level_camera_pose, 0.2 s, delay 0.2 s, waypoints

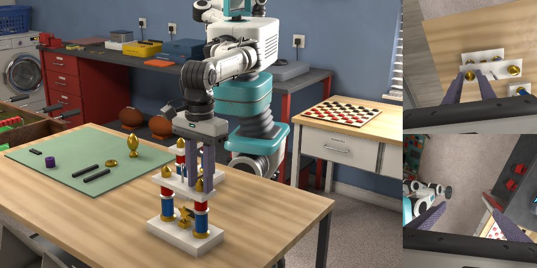R 275 413 2231, 0 100 0, 40 0 92, 128. L -8 479 937, 0 100 0, -75 0 66, 37. Base. Camera 1506, 0 35 94, 100 1 0
R569603808500600500540500592128 L498620484500600500425500566037 B500500500

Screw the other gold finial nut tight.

L498620484500600500425500566000
